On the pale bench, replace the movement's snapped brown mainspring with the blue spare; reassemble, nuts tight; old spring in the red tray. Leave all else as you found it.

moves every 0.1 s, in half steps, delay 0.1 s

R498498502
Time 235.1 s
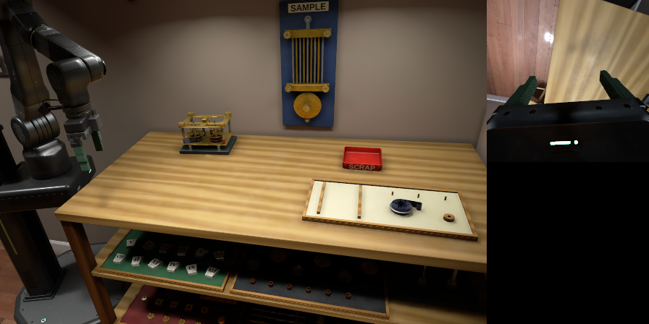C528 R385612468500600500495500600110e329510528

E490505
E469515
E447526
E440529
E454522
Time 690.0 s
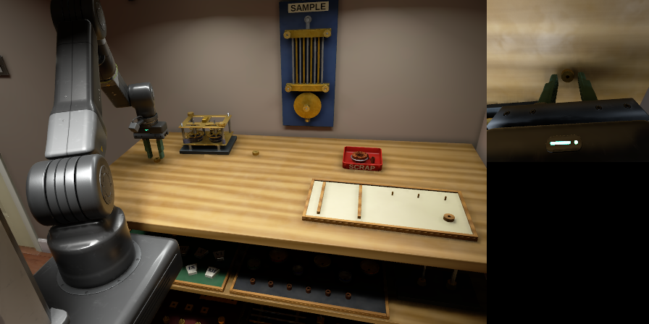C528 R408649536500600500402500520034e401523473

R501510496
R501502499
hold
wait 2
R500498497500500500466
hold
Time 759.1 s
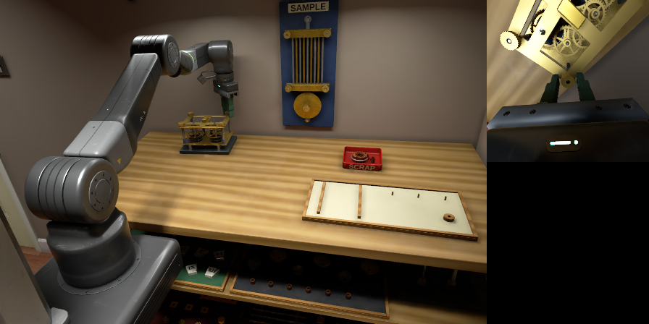C528 R474625568500600500432500573030e437549485

R500498497500388500500
R500498497500390500500
R499498499500390500500
R500498497500390500500
R500498497500388500500
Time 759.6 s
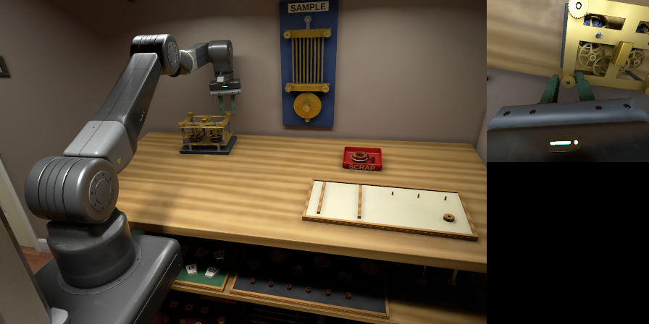C528 R474625568500600500402500479030e437548485

R500498497500388500500
R499498499500390500500
R499498499500390500500
R499498499500392500500
R499498496500426500500
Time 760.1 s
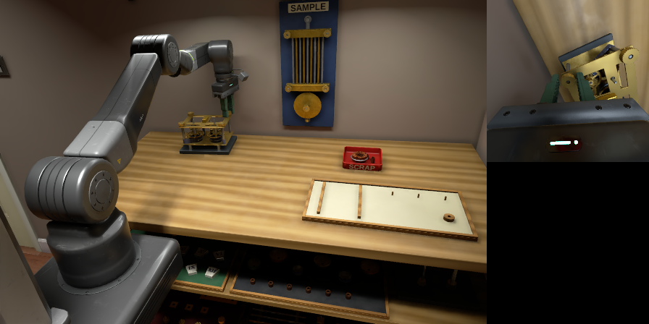C528 R474625568500600500467500406030e437549485

R499498496500470500500
R500498497
hold
R500498497500500500470
R499498499
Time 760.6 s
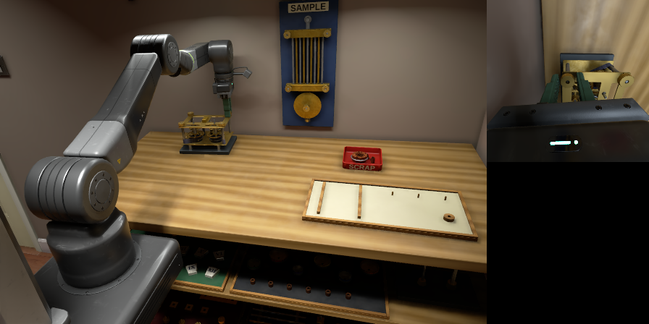C528 R474625568500600500490500401030e437548485

hold
hold
R500500497500504500500
R500500497500538500500
R500500497500580500500
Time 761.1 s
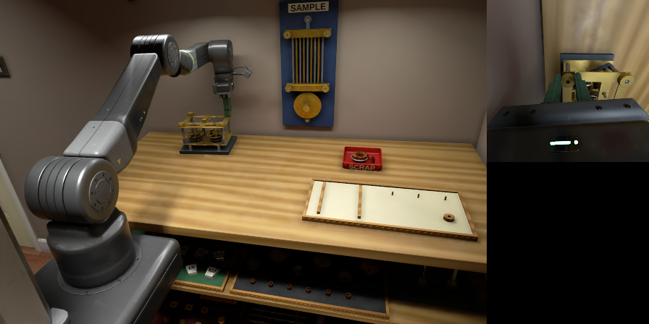C528 R474625568500600500486500401022e437549485

R500500497500604500500
R500500497500610500500
R500500497501612499500
R500500497501612499500
R500500497500610500500
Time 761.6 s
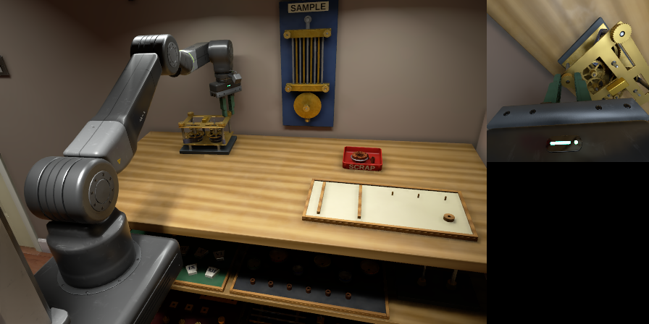C528 R474625568500600500410500456022e437548485

R500500497500610500500
R500500497500610500500
R500500497500612500500
R500500497500612500500
R500500497500610500500
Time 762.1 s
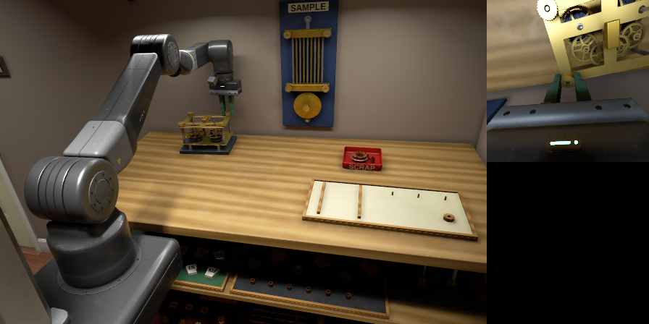C528 R474625568500600500416500554022e437548485

R500500497500610500500
R500500497500612500500
R500500497500612500500
R500500497500610500500
R500500497500610500500
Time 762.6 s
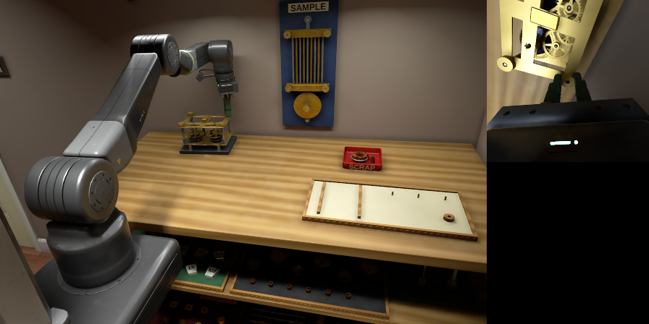C528 R474625568500600500503500600022e437548485

R500500497500608500500
R500500497500574500500
R500500497500532500500
hold
hold
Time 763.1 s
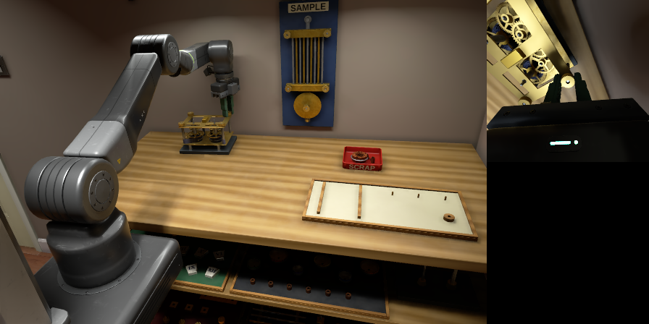C528 R474625568500600500562500578022e437548485

R501500496500498500510
R501500496500500500508
hold
hold
hold
hold
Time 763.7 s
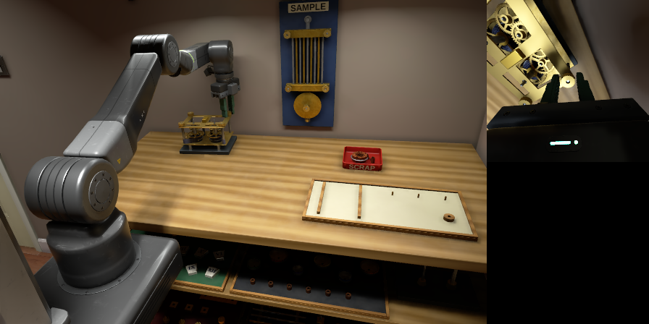C528 R475625568500600500562500578030e438548485

R499496499501496499500
R499496499501462499500
R499496499500418500500
R499498499500396500500
R499498499500390500500
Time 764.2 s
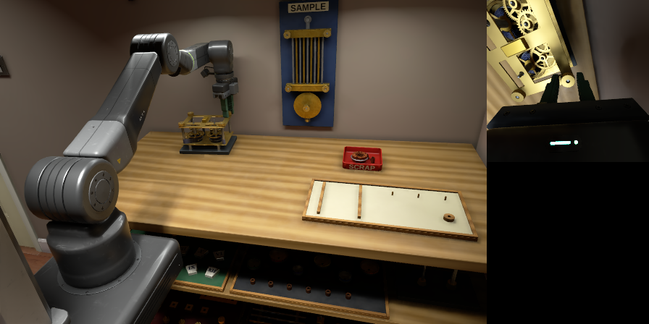C528 R474625568500600500527500596030e437548484

R500498497500388500500
R500498497500388500500
R500500497500390500500
R497498497500390500500
R499498499500390500500
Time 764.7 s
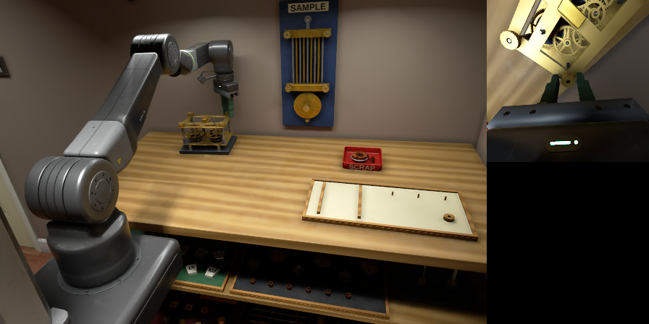C528 R474625568500600500432500573030e437548485

R499498499500390500500
R500500497500388500500
R500498497501388499500
R500498497501390499500
R499498496500390500500
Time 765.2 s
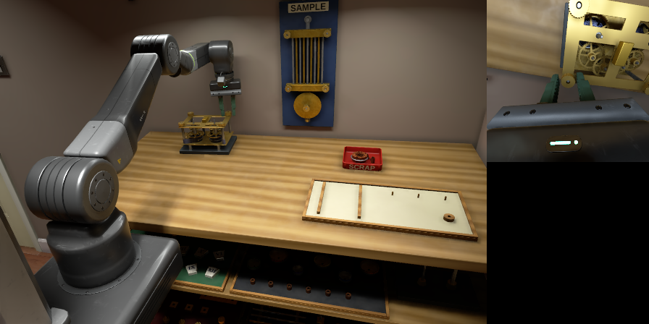C528 R474625568500600500402500479030e437548484

R499498499500388500500
R499498499500388500500
R500498497500390500500
R500498497500392500500
R500498497501426499500
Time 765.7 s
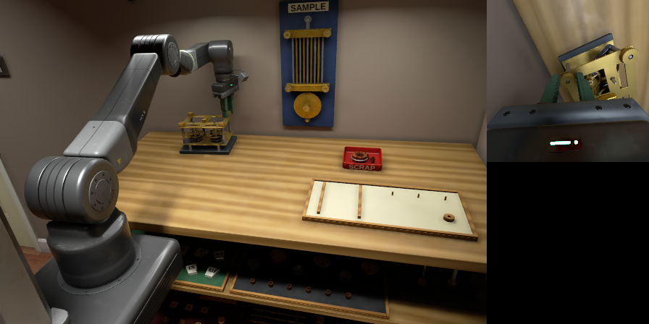C528 R474625568500600500467500405030e438549485

R499500499501470499500
hold
R500498497
hold
R500498497500500500470
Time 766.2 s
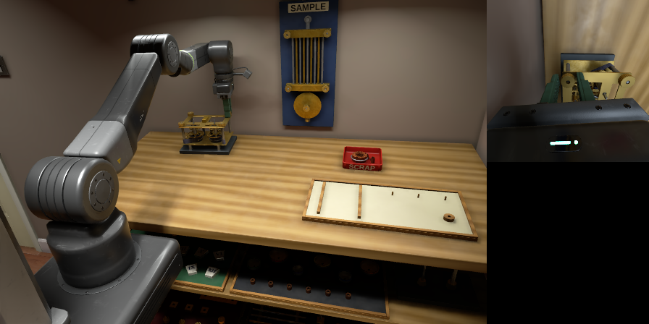C528 R474625568500600500490500401030e437548484

hold
hold
hold
R500498497500504500500
R500498497500538500500
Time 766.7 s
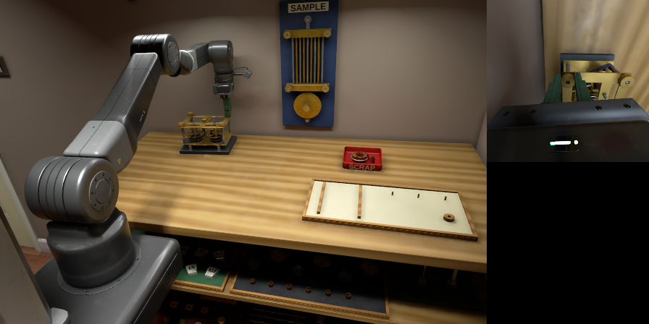C528 R474625568500600500490500401022e437548485

R499498499500580500500
R499498499500604500500
R499498499500610500500
R499498499500612500500
R499498499500610500500
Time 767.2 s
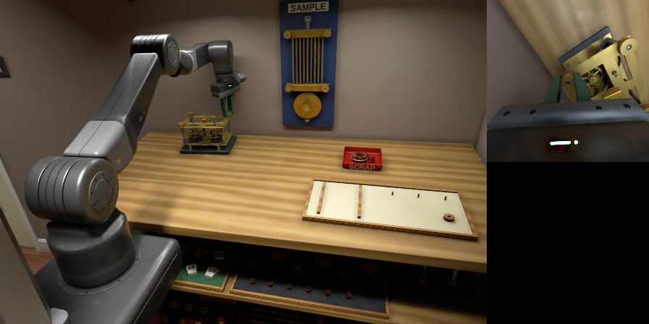C528 R474625568500600500422500438022e437549485

R499498499500610500500
R499498499500612500500
R500498497500612500500
R500498497501610499500
R501498499501610499500
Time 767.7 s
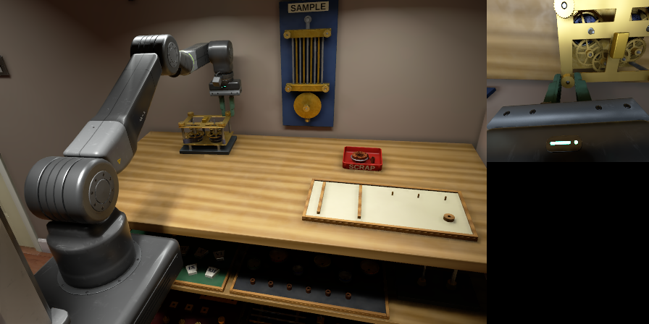C528 R474625568500600500406500535022e437548485

R501498499500612500500
R501498499500612500500
R501498499501610499500
R501498499501610499500
R500498497500612500500
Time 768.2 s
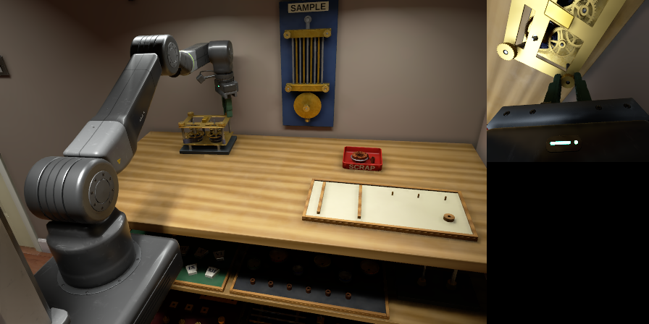C528 R474625568500600500482500598022e437549485

R500498497500612500500
R500498497501608499500
R501498496500574500500
R501498496500530500500
hold
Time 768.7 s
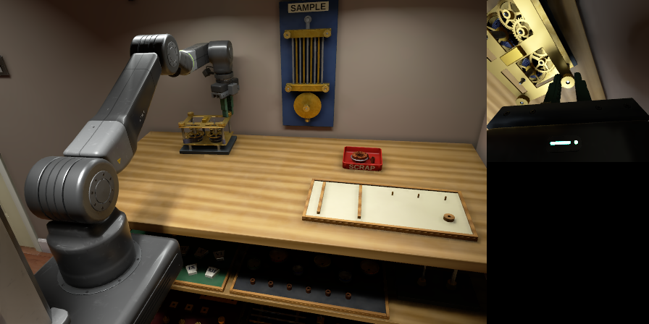C528 R474625568500600500561500579022e437548485

hold
R501498496500500500510
R501498496500500500508
hold
hold
hold
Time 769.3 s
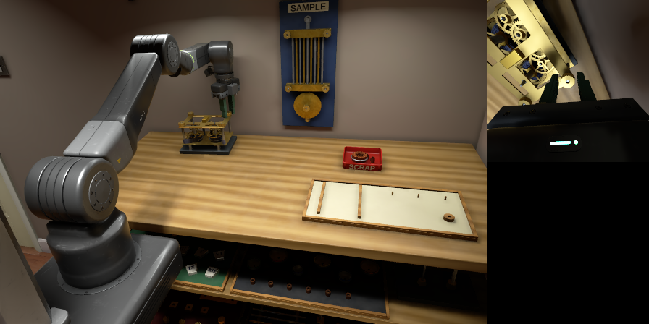C528 R475625568500600500562500578030e438548485

R499498499
R499498499500482500500
R499498499500440500500
R499498499500406500500
R499498499500392500500
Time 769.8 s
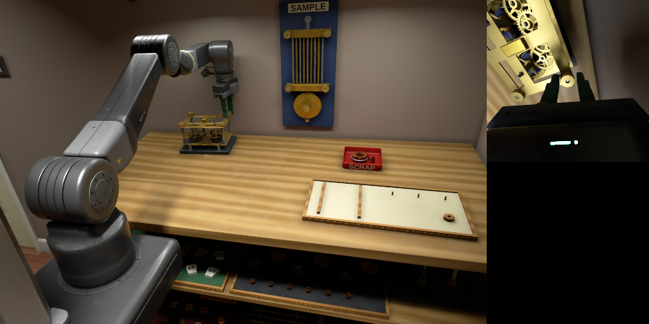C528 R474625568500600500528500596030e438549485

R499498496500388500500
R499500496500388500500
R500498497500390500500
R499498499500390500500
R500498497500388500500
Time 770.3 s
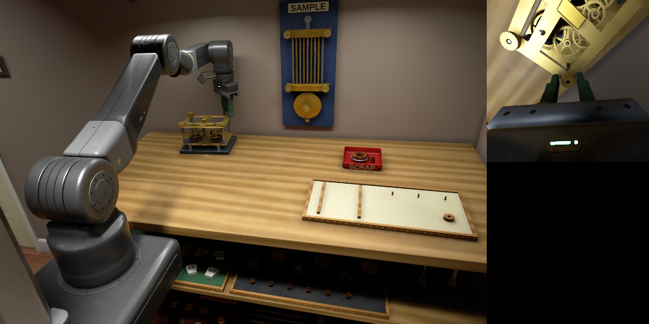C528 R474625568500600500432500573030e437549485

R500498497500388500500
R500498497500390500500
R499498499500390500500
R499498499500390500500
R500498497500390500500
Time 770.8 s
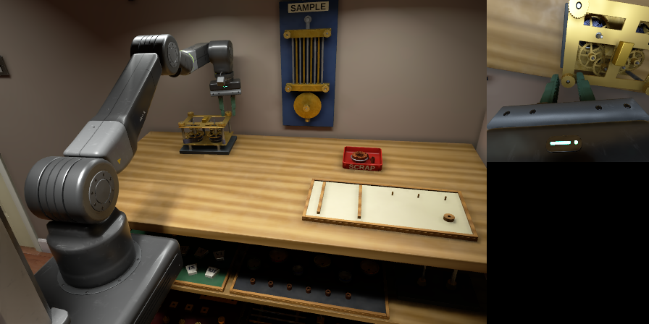C528 R474625568500600500402500479030e437549485

R500500497500388500500
R500498497500388500500
R499498499500390500500
R499498499500390500500
R499500496500406500500
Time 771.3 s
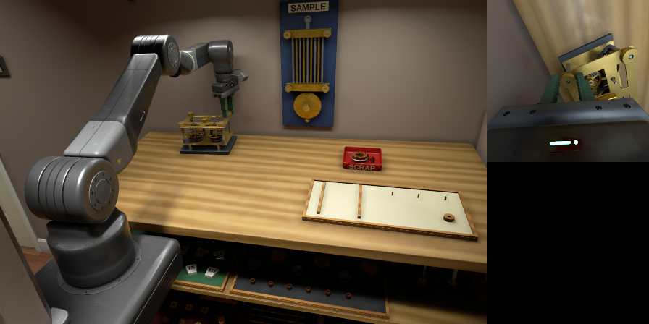C528 R474625568500600500467500405030e437549485

R499498496500448500500
hold
hold
hold
R500498497501500501470
hold
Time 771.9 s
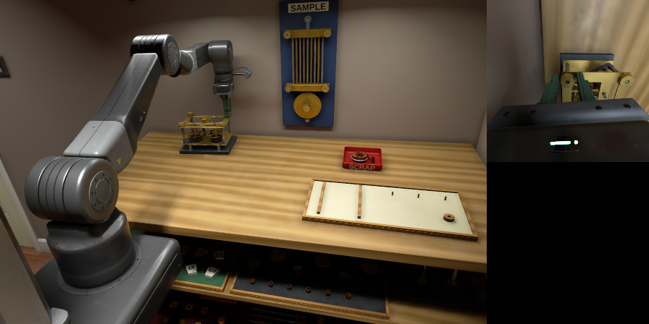C528 R474625568500600500490500401030e437548485

hold
R499498499
R500498497499500499500
hold
R500498497500518500500
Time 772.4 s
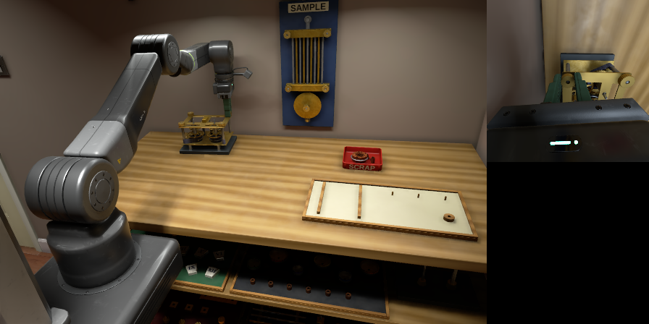C528 R474625568500600500490500401022e437549485

R500498497500560500500
R500498497500594500500
R499498499500608500500
R499498499500610500500
R499498499500610500500
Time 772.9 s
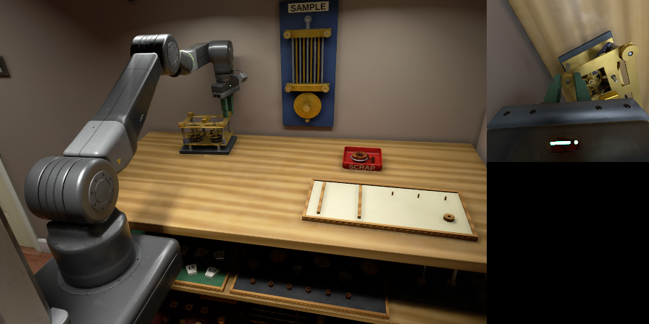C528 R474625568500600500428500430022e437549485

R499498499500612500500
R500498497500612500500
R500498497500610500500
R500498497500610500500
R500498497500612500500
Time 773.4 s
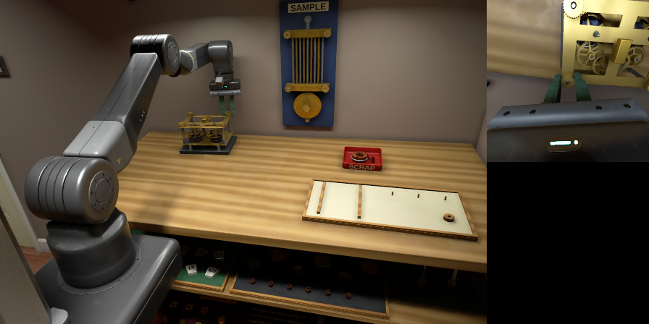C528 R474625568500600500403500525022e437548485

R500498497500612500500
R501498499500610500500
R501498499500610500500
R501498499501612499500
R500498497501612499500
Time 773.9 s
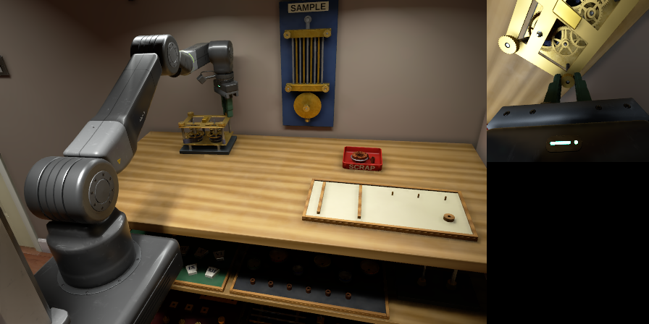C528 R474625568500600500472500596022e437548485

R500498497500610500500
R500498497500610500500
R500498497500594500500
R501498496500552500500
R501498496500516500500
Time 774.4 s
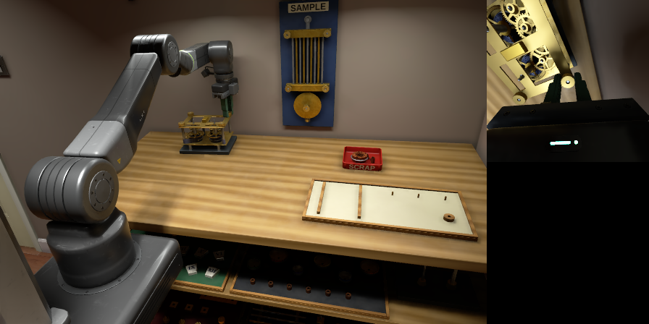C528 R474625568500600500560500580022e437548485

hold
hold
R500498497500500500510
R500498497500500500508
hold
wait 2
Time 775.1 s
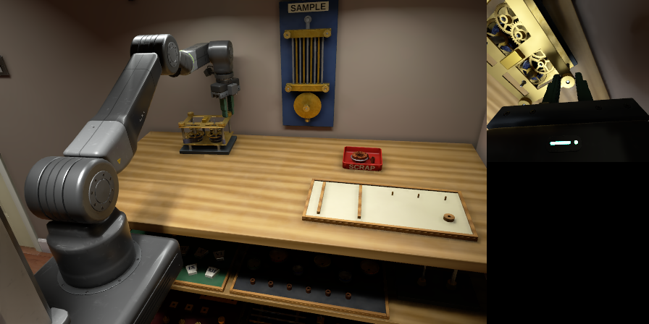C528 R474625568500600500562500578031e437548485

hold
R500500497500482500500
R500500497500440500500
R500498497500406500500
R499498499500392500500
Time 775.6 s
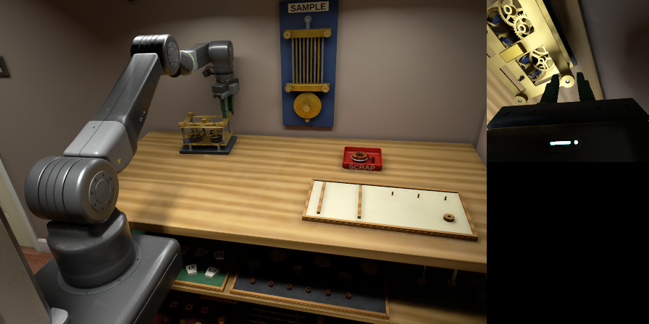C528 R475625568500600500537500593030e438549485

R499498499500390500500
R497498497500388500500
R499498496500388500500
R500498497500390500500
R500498497500390500500
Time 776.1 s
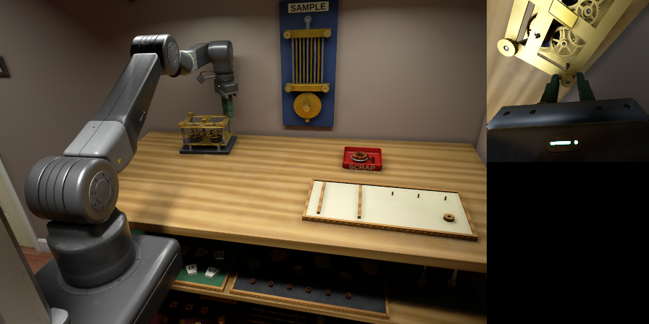C528 R474625568500600500440500580030e437549485

R500498497500388500500
R500498497500388500500
R499498499500390500500
R499498499500390500500
R499498499500390500500
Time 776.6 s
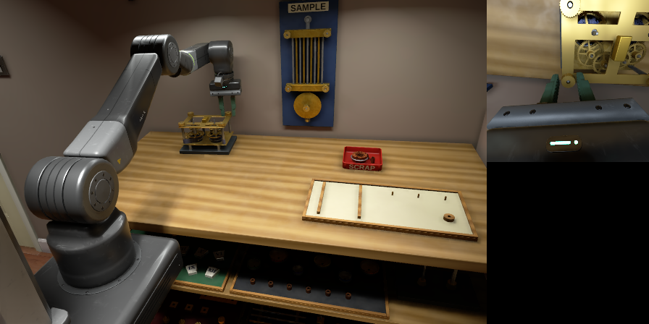C528 R474625568500600500401500489030e437549485

R500500497500388500500
R500500497500388500500
R500498497500390500500
R500498497500390500500
R500498497500406500500
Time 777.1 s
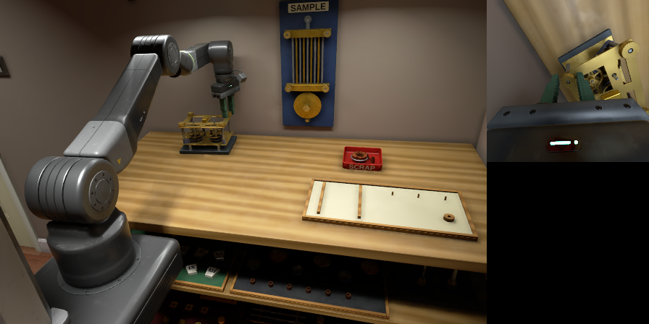C528 R474625568500600500458500409030e437549485

R499498499500448500500
hold
hold
hold
R499498496501500501470
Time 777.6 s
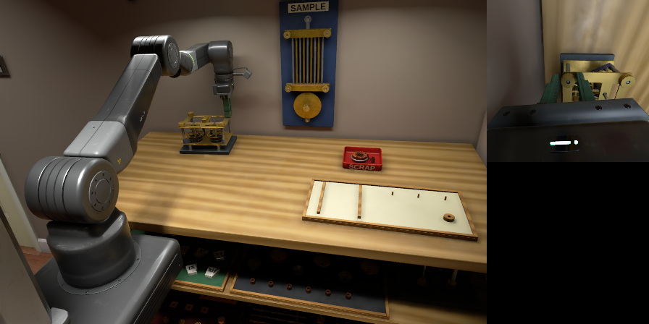C528 R474625568500600500490500401030e437549485

hold
hold
hold
R500498497
hold
R500498497499518499500
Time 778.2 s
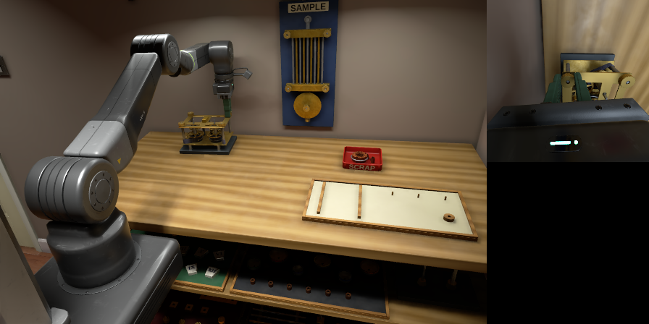C528 R474625568500600500490500401022e438548485

R500498497499560499500
R500498497500594500500
R500498497500608500500
R500498497500610500500
R500498497500610500500
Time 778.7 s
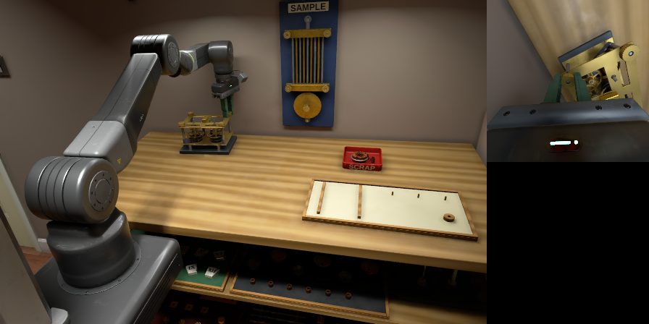C528 R474625568500600500428500430022e437549485

R500498497500612500500
R500498497500612500500
R500498497500612500500
R500498497500610500500
R500498497500610500500
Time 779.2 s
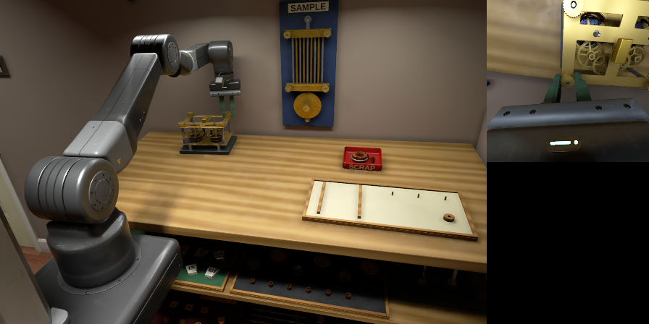C528 R474625568500600500403500526022e437548485

R500498497500612500500
R500498497500612500500
R500498497500610500500
R500498497500610500500
R500498497500612500500
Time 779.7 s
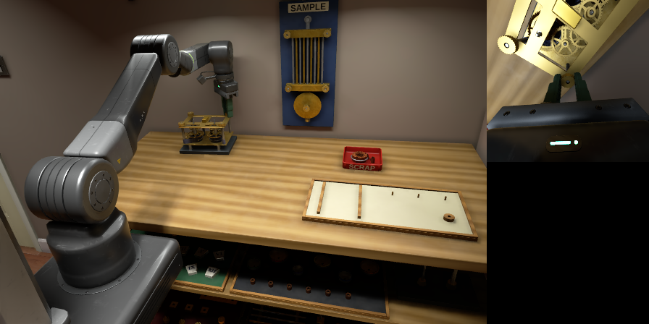C528 R474625568500600500472500596022e437548485

R500498497500612500500
R500498497500610500500
R500498497500594500500
R500498497500552500500
R500498497500516500500
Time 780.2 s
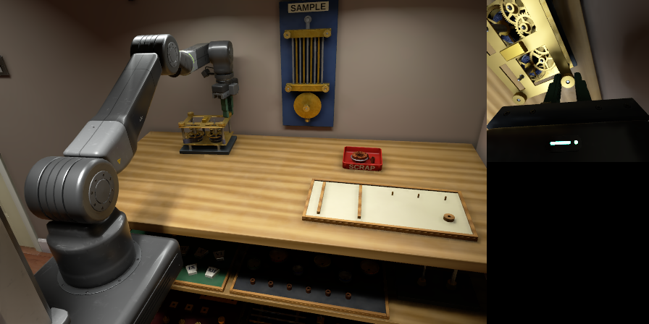C528 R474625568500600500560500580022e437548485

hold
hold
R500498497500500500510
R500498497500500500508
hold
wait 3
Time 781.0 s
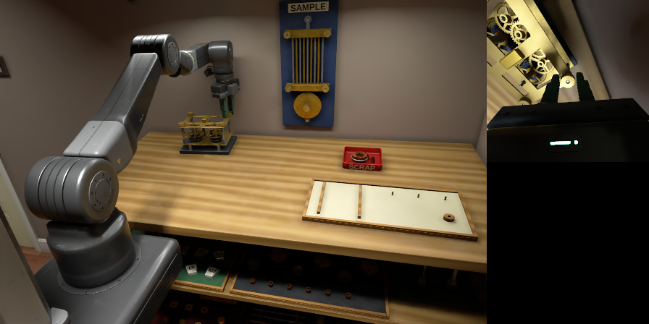C528 R474625568500600500562500578030e438549485

R499498499500482500500
R499498499500440500500
R500498497500406500500
R499500496500392500500
R499498496500390500500
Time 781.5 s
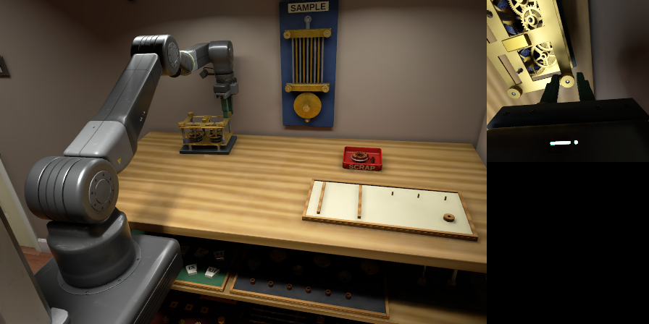C528 R475625568500600500518500598030e438549485

R499498499500388500500
R500498500500388500500
R500500497500390500500
R499498496500390500500
R499498496500388500500
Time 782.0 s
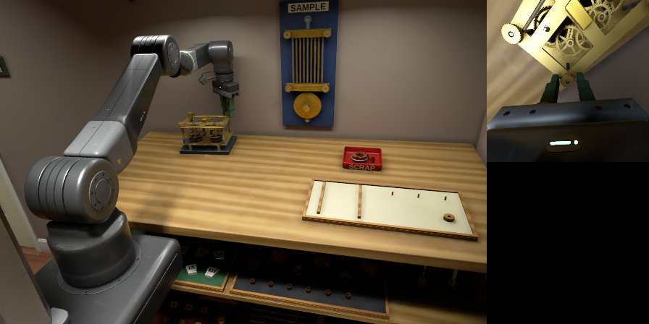C528 R474625568500600500425500566030e437549485

R499498499500388500500
R500498497500390500500
R500498497500390500500
R500498497500390500500
R499498499500390500500
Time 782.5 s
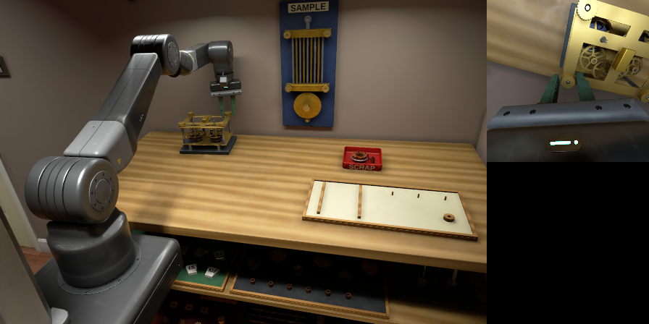C528 R474625568500600500405500469030e437549485

R499498499500388500500
R500498497500388500500
R500500497500390500500
R500498497500406500500
R499498499500448500500
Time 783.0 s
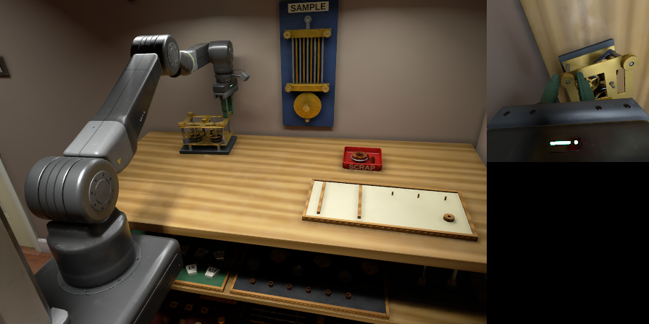C528 R474625568500600500476500403030e437549485

hold
hold
hold
R500498497501500499470
hold
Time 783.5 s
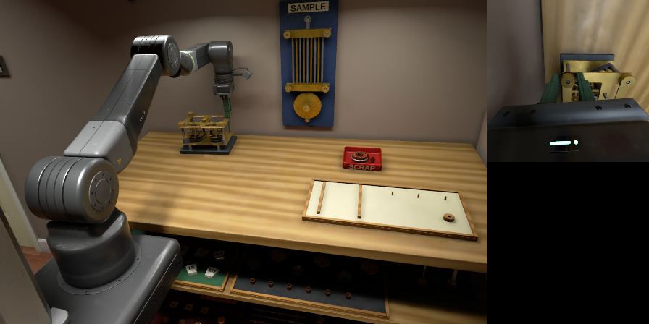C528 R474625568500600500490500401030e437549485

hold
hold
hold
hold
R500498497501518501500
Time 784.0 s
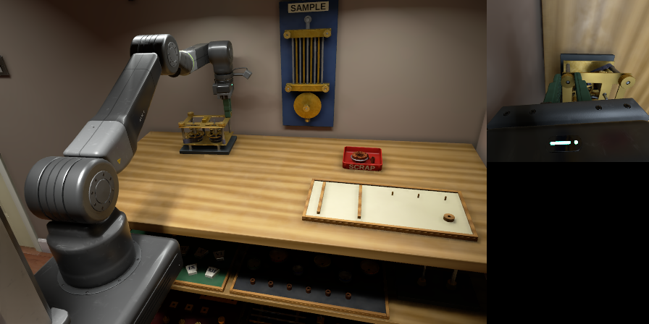C528 R474625568501600500490500401022e437548485

R500498497501560501500
R500498497500594500500
R499498499500608500500
R499498499500610500500
R499498499500610500500
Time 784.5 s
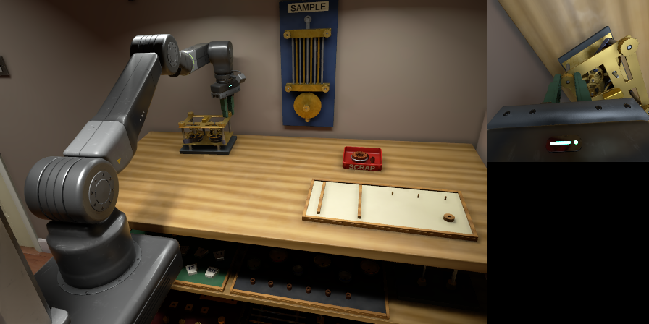C528 R474625568500600500422500438022e437548485

R499498499500612500500
R499498499500612500500
R499498499500612500500
R500498497501610499500
R501498499501610499500
